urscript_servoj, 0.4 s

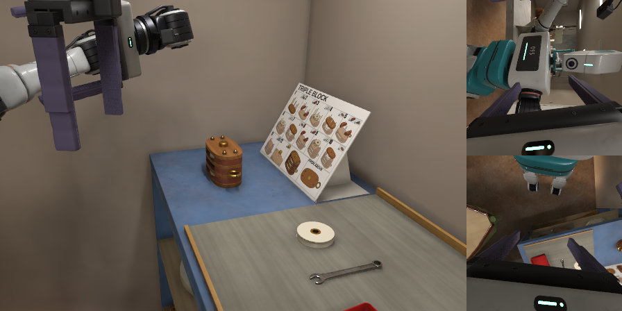R joints 126 2 -80 72 -57 109 -101, 371 37 411, 0 0 -100, 0 100 0, 128. L joints 114 69 -96 106 7 101 18, 221 185 463, -73 -67 -13, -3 -17 99, 128. Torso joints 389. Base. Camera 577 -408 552, -6 92 -38, 100 7 1
servoj([2.2027, 0.0425, -1.4048, 1.2591, -0.9963, 1.9065, -1.7698]) # right
rq_move(0) # right
servoj([1.9876, 1.2058, -1.6706, 1.8560, 0.1304, 1.7541, 0.3216]) # left
rq_move(0) # left
set_torso([0.389])
set_base([0.000, 0.000, 0.0000])

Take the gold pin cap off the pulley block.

servoj([2.2037, 0.0419, -1.4044, 1.2579, -0.9956, 1.9075, -1.7699]) # right
servoj([1.9801, 1.2080, -1.7196, 1.8361, 0.0881, 1.7438, 0.3386]) # left
